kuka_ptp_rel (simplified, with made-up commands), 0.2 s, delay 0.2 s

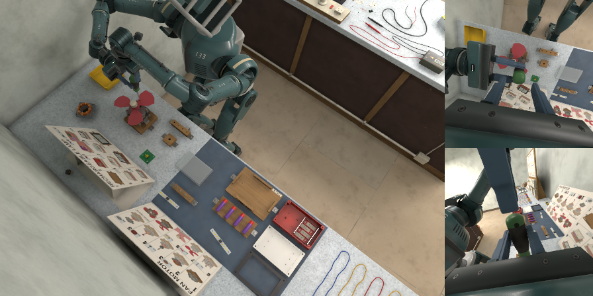R joints 97 53 -88 109 -16 46 -70, 395 -24 358, -17 96 -21, 98 18 1, 33. L joints 124 13 -81 80 123 -102 -95, 395 -13 425, 2 -15 -99, -17 97 -15, 52. Torso joints 366. Base. Camera 598 780 1422, -25 -31 -92, -77 64 0

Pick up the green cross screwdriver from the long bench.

R: PTP_REL {A1 0.03, A2 0.05, A3 0.01, A4 0.10, A5 -0.01, A6 -0.04, A7 0.02}
R: GRIP(1.0)
L: PTP_REL {A1 -2.24, A2 0.62, A3 -0.60, A4 3.59, A5 -1.72, A6 2.53, A7 1.62}
